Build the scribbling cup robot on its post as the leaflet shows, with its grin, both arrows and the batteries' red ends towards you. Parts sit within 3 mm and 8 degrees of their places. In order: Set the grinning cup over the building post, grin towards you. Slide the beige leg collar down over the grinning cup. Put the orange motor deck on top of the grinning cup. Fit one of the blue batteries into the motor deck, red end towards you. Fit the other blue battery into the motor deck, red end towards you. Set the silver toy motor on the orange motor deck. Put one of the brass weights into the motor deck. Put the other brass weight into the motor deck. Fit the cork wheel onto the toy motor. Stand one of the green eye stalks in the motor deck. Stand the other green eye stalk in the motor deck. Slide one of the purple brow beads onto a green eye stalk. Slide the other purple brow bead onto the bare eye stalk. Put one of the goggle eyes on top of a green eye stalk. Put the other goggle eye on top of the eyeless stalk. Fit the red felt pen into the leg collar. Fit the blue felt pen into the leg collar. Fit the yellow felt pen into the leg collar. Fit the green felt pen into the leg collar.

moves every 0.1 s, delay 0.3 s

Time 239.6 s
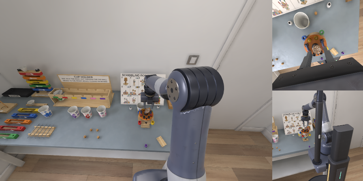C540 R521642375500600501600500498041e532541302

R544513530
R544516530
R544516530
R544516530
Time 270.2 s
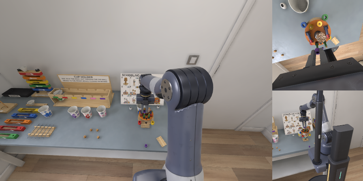C540 R512645365499598481600500496016e528543305

R501505499
R501505499
R500504499
R501503500
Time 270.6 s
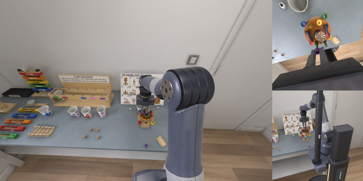C540 R512647364499598481600500495016e528543305

R501503500
R501502500
R500503499
R500504499
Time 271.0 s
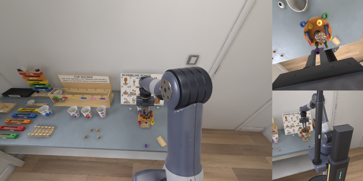C540 R512648364499598481600500495016e528544306

R501505499
R501505499
R501505499
R500505500
